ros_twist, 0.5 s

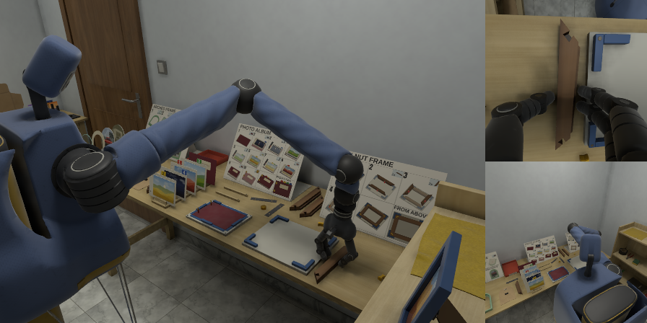R 674 -613 28, -1 9 -100, 2 100 9, 40, tips 0 -32 177, 15 30 178, -15 30 178. Base. Camera -282 -1125 874, 65 64 -41, 69 -73 -4

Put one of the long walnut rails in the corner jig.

twist: {linear: {x: 0.000, y: 0.000, z: -0.003}, angular: {x: 0.00, y: 0.00, z: 0.00}}
gripper: {position: 0.029}
thumb: {thumb_x: 0.000, thumb_y: 0.011, thumb_z: 0.000}
index: {index_x: 0.000, index_y: -0.013, index_z: 0.000}
middle: {middle_x: 0.000, middle_y: -0.013, middle_z: 0.000}
cmd_vel: {linear: {x: 0.000, y: 0.000}, angular: {z: 0.000}}
